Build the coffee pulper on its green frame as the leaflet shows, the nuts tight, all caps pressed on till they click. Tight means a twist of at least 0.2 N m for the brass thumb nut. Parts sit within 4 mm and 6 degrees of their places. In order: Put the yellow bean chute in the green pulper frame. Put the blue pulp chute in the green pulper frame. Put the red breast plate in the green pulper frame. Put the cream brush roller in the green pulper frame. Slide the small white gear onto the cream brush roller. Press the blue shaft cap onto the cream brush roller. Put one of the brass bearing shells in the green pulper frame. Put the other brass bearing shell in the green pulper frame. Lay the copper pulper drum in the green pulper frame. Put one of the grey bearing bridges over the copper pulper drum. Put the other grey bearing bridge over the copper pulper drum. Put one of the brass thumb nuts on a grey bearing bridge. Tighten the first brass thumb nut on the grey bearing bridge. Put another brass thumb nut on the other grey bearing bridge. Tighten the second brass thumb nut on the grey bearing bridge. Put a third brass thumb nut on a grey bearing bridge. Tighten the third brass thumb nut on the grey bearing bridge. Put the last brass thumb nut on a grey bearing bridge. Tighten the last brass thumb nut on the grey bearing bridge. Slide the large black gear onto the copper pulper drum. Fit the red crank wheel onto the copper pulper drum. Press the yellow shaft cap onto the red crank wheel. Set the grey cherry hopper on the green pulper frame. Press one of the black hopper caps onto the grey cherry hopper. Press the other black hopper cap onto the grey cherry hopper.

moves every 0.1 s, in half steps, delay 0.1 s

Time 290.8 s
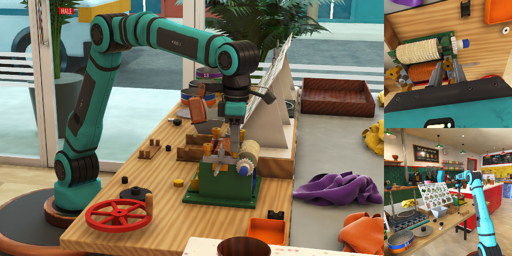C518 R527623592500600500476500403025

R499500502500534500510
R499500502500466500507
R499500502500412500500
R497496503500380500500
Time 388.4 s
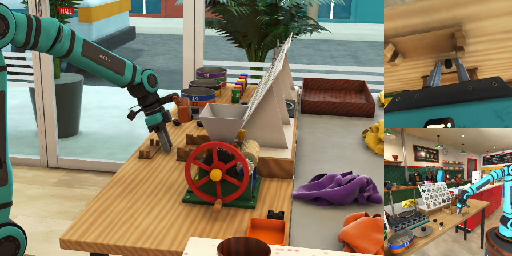C518 R481659692536593495513500599031

hold
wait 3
R498476499
R499456497
R499446496501504498500
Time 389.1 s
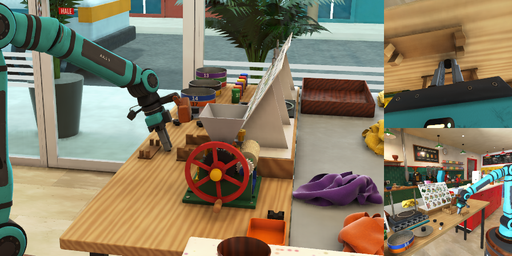C518 R481658692536593495513500599017

R502452492500506500500
R512460483500508500500
R523462469500508500500
R534462452500516500500
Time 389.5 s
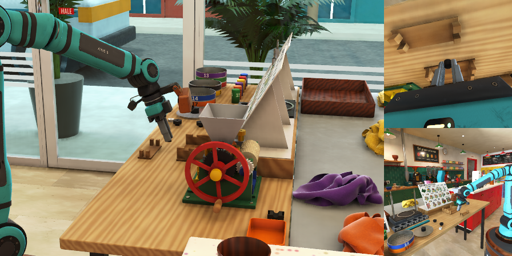C518 R482649691536593494516500599017

R543458438500530500500
R552454431500550500500
R554452423498566499500
R558450418498574499500
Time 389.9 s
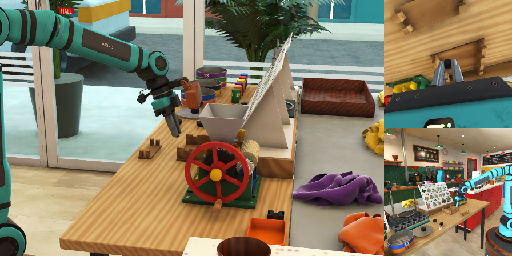C518 R489642682534593489533499594017

R562446413498574499500
R565444410498572499500
R566444408498568499500
R566444406498570499500
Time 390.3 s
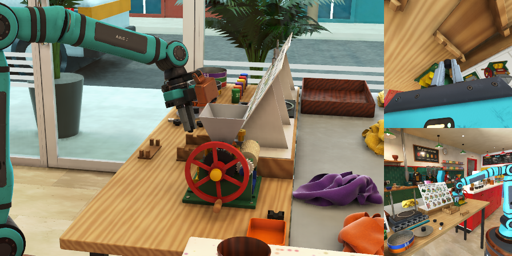C518 R501633666525594475571499570017

R564444407498570499500
R561448410498574499500
R557452415498574499500
R553456421498572499500
